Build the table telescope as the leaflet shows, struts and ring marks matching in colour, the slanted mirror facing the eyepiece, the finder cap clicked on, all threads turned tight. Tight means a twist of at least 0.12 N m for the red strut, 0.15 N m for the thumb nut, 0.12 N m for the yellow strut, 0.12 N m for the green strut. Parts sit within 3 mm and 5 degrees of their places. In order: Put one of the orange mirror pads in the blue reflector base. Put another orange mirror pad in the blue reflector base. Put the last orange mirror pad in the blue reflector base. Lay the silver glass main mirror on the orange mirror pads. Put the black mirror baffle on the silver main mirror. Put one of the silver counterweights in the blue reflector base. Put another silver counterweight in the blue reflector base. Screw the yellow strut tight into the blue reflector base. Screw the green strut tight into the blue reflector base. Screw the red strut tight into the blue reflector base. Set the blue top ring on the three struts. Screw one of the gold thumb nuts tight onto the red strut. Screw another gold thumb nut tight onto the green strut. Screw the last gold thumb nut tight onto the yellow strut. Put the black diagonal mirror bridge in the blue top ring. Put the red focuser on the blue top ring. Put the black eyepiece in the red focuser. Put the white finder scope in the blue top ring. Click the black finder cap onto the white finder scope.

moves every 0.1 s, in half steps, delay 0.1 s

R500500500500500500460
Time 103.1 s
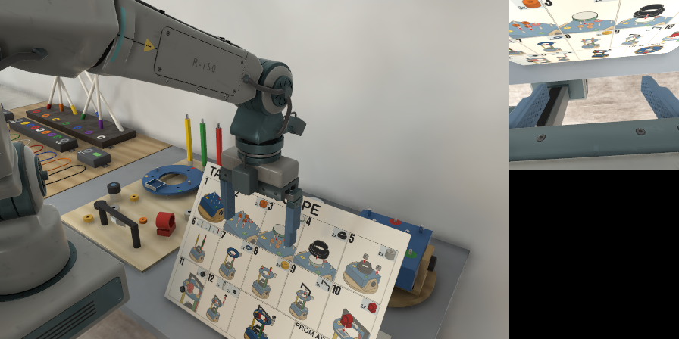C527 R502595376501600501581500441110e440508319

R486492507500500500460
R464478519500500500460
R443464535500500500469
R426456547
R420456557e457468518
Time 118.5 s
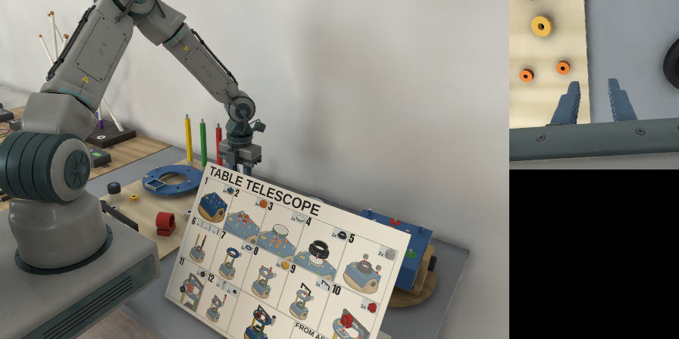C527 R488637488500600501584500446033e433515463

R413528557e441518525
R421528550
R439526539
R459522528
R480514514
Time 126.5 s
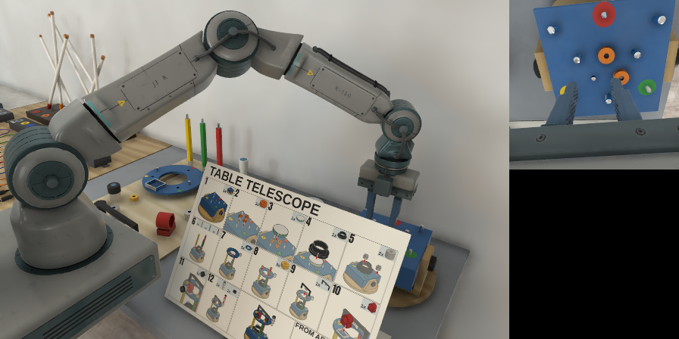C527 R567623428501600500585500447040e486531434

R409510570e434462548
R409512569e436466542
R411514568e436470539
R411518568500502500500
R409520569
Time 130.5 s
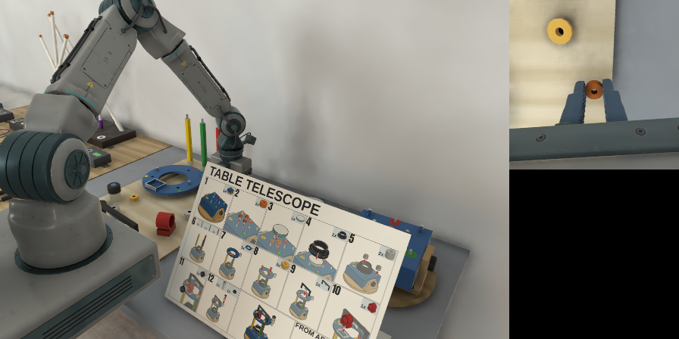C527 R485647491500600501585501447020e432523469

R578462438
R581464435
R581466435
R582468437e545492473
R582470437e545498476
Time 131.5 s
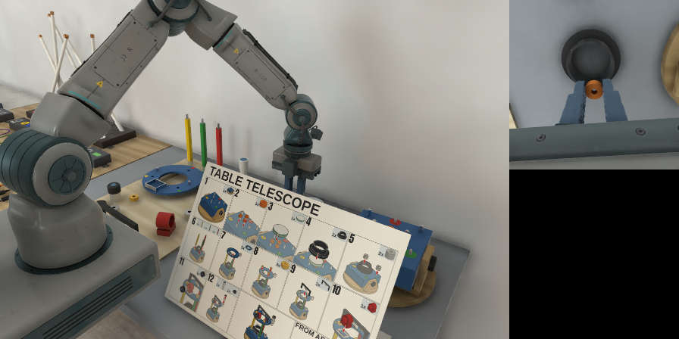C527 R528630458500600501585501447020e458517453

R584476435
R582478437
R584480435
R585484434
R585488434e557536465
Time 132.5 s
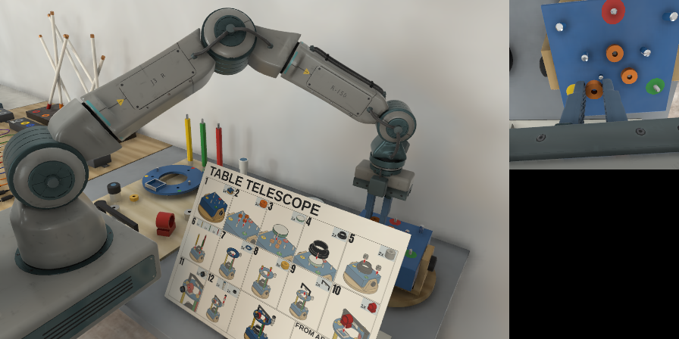C527 R568625426500600501585501447020e487531434

R504514498
hold
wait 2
R499504502
R499508502
R500510500
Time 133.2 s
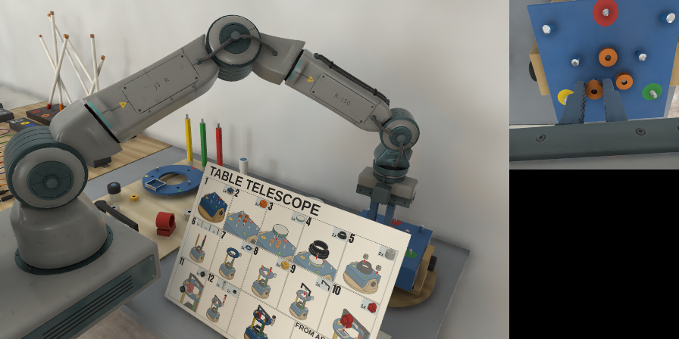C527 R569628425500600501585500447020e489534433

R500508500
R500508500
R498508499
R500508500
R500508500
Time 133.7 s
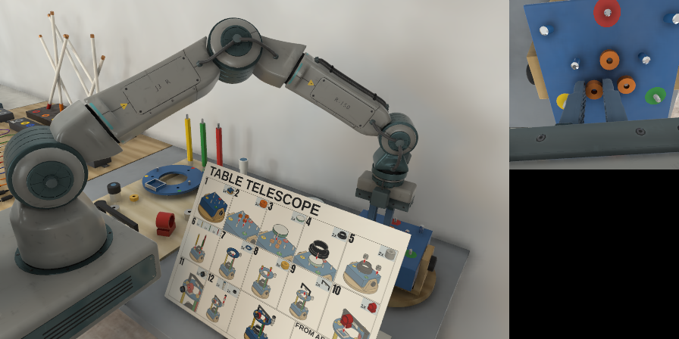C527 R569630426500600501585500447020e490535433

R500508500
R500508500
R500506500
hold
hold
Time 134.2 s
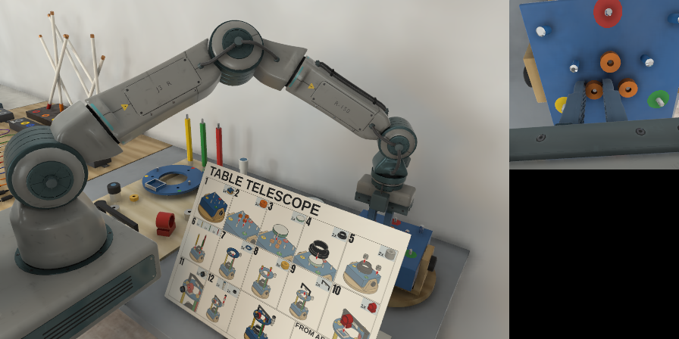C527 R569632426500600501585500447020e490536433

R500500500500500500510
hold
hold
hold
R500490500
R500470500
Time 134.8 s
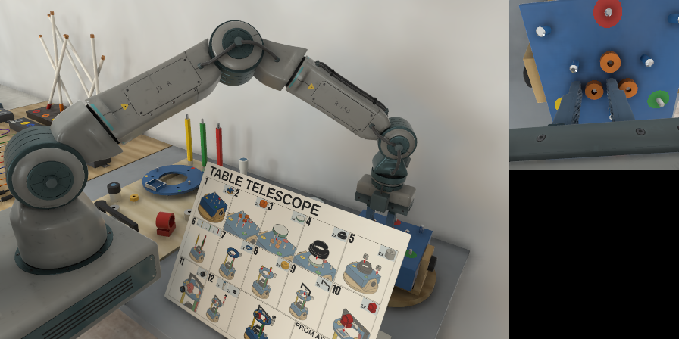C527 R569632426500600501585500447030e490536433

R500464500
R499478502
hold
R500500500
hold
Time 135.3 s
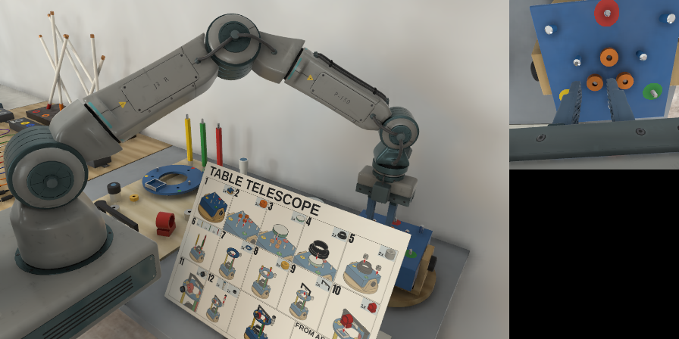C527 R569627426500600501585500447030e489534432

hold
R494480516500500500540
R485464538500500500540
R472462568500500500540e464478538
R462478589500500500529e458486551
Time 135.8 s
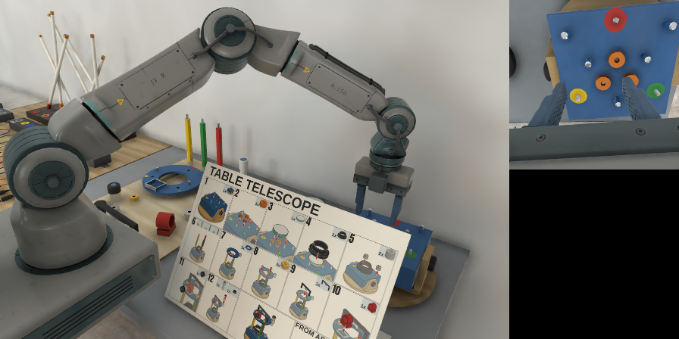C527 R567622431500600501584500446075e487531434

R460494603
R457504606
R457514606
R457522606
R460528603
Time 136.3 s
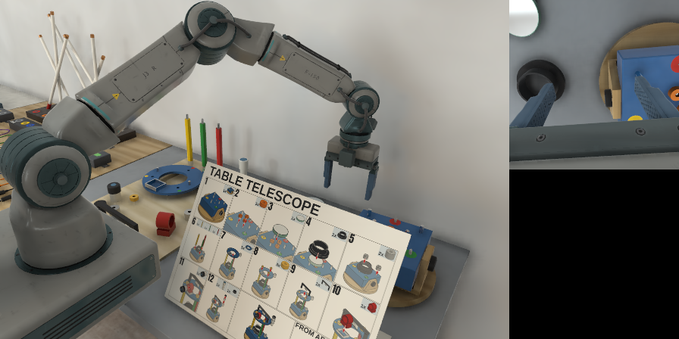C527 R556622458500600501585500447095e476529447

R460534600498500499500
R461544599e470536549
R462552595e479544545
R468560581e485550538
R474566565e492550530
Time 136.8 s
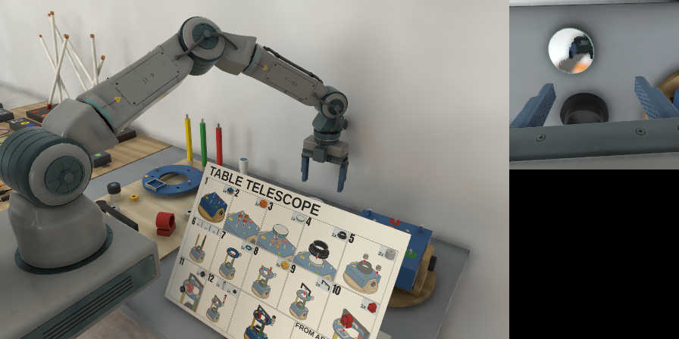C527 R546633484501600500585499447095e469538459

R481564542e497544521
R491552522
R498528506
R500508503
R500500500
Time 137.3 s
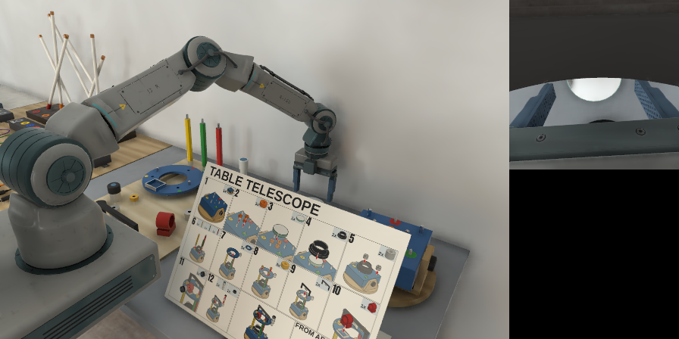C527 R543646492501600500584500446095e469548464

hold
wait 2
R500520500
R500542500
R498550499502500501500
R501538498
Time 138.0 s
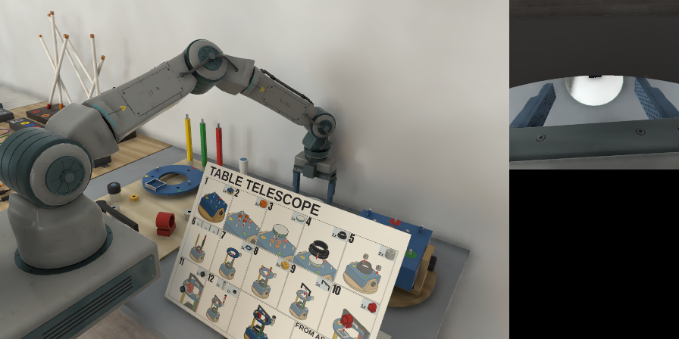C527 R543650492501600500585500447095e470550464

R501522498
hold
hold
hold
R500500500500500500472
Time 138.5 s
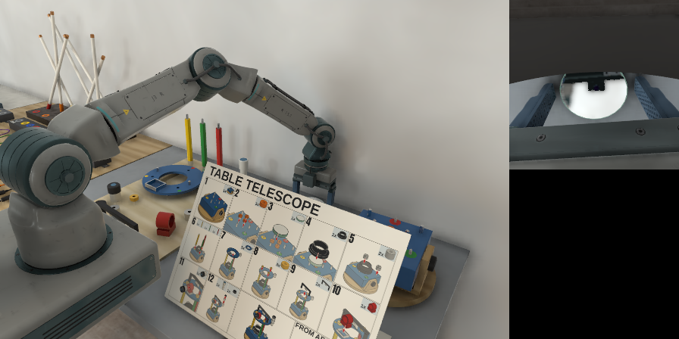C527 R543656492500600501584500447095e471554464

hold
hold
hold
R500494500
R500472497
R502444494
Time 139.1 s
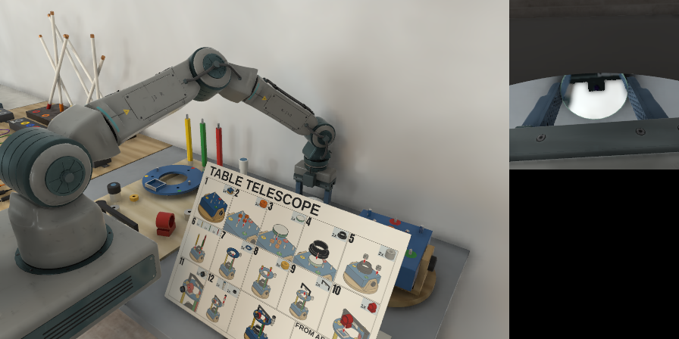C527 R543655492500600501584500446075e471553464

R507416483e487448491
R516406466
R526408446
R534420428
R540434415
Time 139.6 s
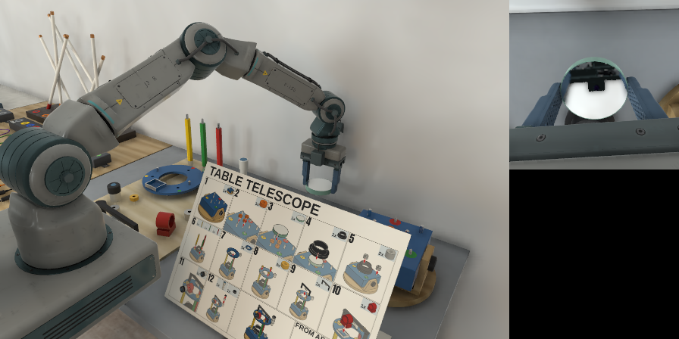C527 R547634483500600501585500447075e470540460

R544446408
R546458402e526476459
R548468401
R548476401
R550482398
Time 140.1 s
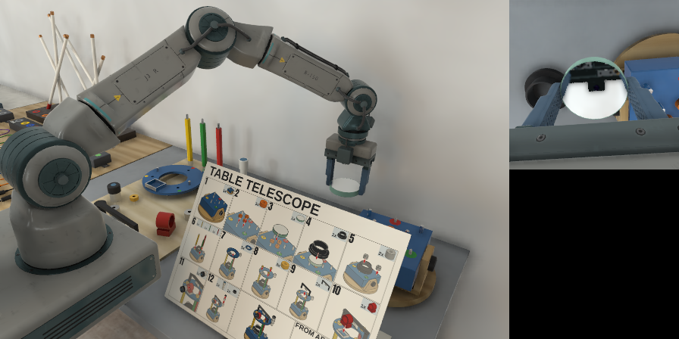C527 R559622458500600501585500447075e476532449

R550490395
R550496398
R546504405e540518455
R541510414e537524461
R529518440
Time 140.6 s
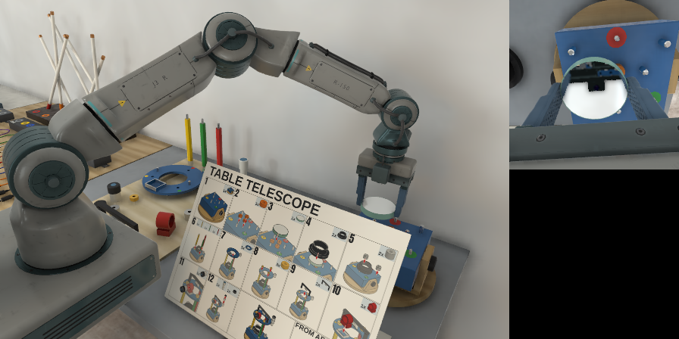C527 R571621432500600501585500447075e487533435

R516526464
R506518487
hold
R500498500
hold
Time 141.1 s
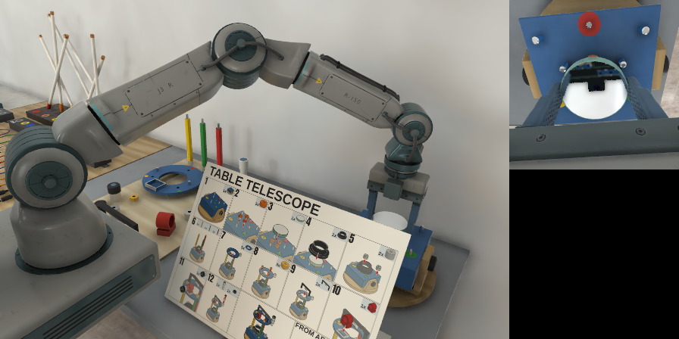C527 R575625425500600501585500447075e492537431

hold
R500502500
R500504500
R500506500
R500506500
R500508500
R500510500
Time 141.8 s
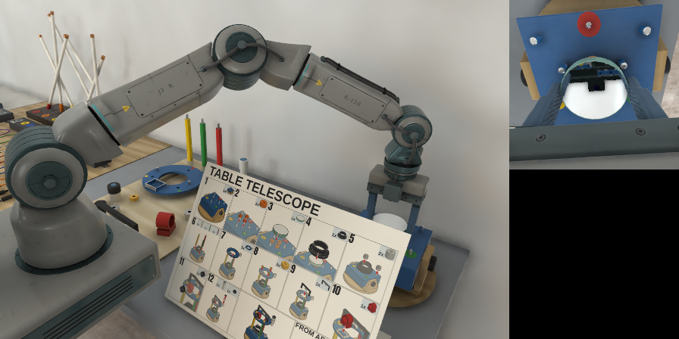C527 R575626425500600501585500447075e492538431

R500510500
R499510502
R499510502
R499508502
R498504499
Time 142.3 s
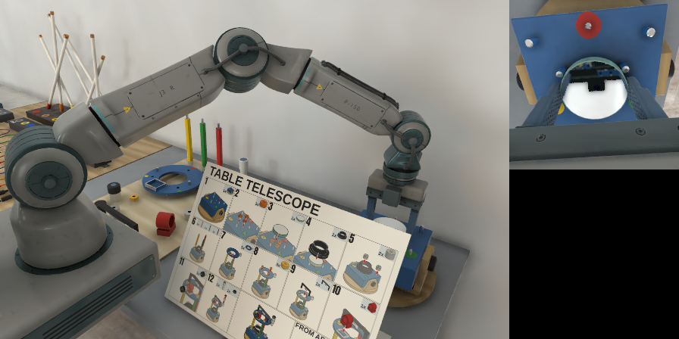C527 R575629425500600501585500447075e493539431

hold
hold
hold
R500502500500498500521
hold
hold
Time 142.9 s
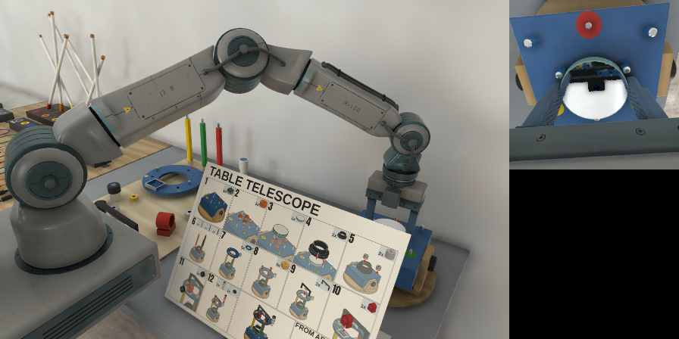C527 R575630425500600501585500447086e493539431

hold
R500486500
R500460500
R485442511
R461442529
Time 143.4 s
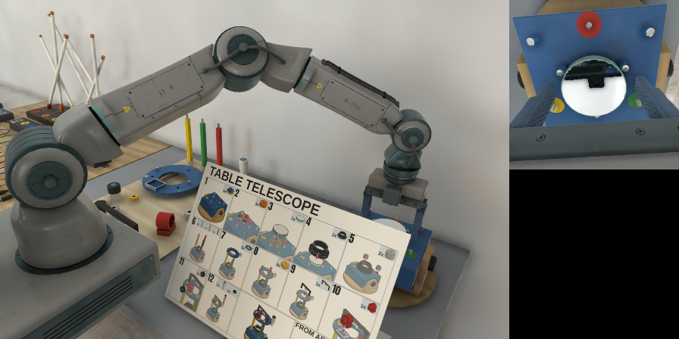C527 R575627425500600501585500447096e492538430

R436462548
R422486559e435448549
R415506561e434458551
R413516562
R415524561
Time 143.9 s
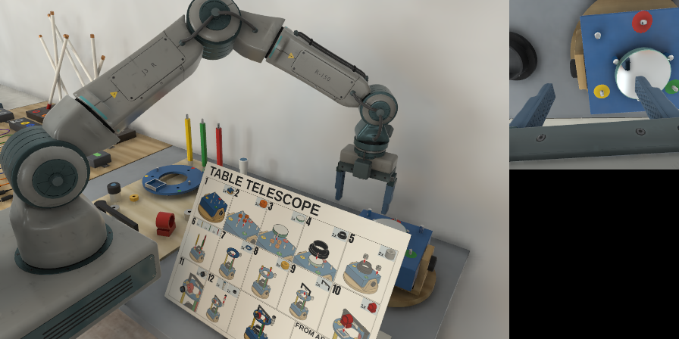C527 R559619437501600501585500447096e478524440

R417530560
R417536560
R420540560e452494540
R425546554
R435550547
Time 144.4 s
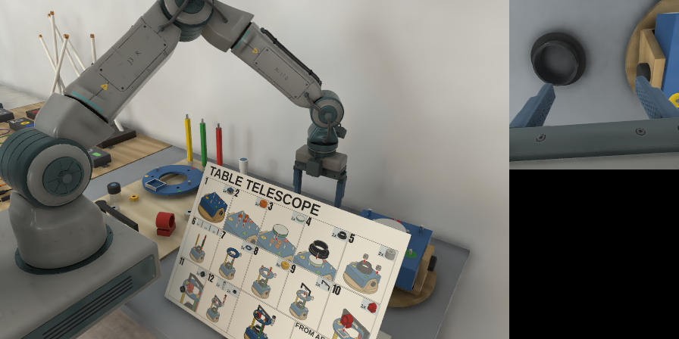C527 R537627453501600501585500447096e464519449

R450550536
R469544523500500500500
R485532511
hold
R500504500
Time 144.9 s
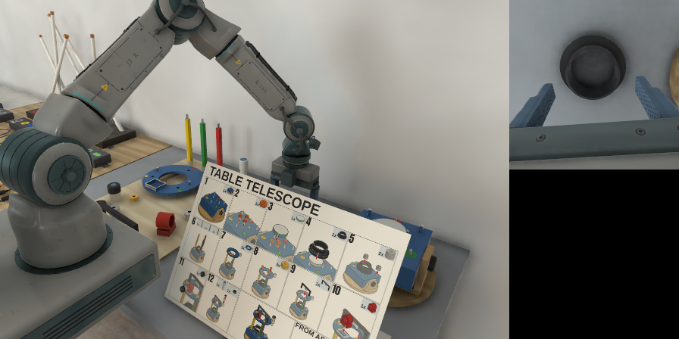C527 R525639462500600501585500447096e460522455

R500500500
hold
R500508500
R500524500500502500500
R502538501
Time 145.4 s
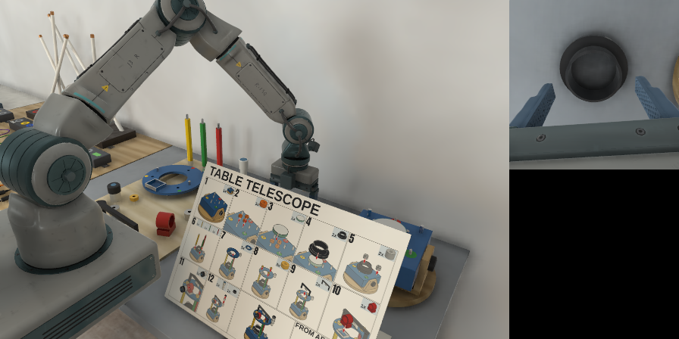C527 R525641462500600501585500447096e461522455

R502544501
R500542500
R499534502
R497524500e505518510
Re499510507
